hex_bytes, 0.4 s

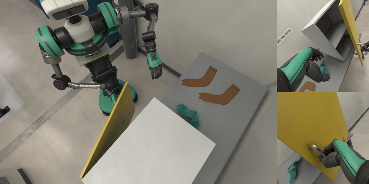R -136 957 315, 91 39 -13, -14 1 -99, 0, tips 14 41 123, 21 48 124, 4 48 123, -12 55 121, -28 49 109. L 50 740 456, 4 98 -17, -24 18 95, 63, tips 15 -8 124, 21 -86 125, 4 -86 125, -12 -86 122, -27 -89 109. Base. Camera 1993, -5 91 40, 100 5 0

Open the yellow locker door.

65D7BA3DF8CA9117AFFFF8088148058037F07F78037E97F07F78107FB800800800800800800800800800592800800800800800800800800800800800800800800800800800800
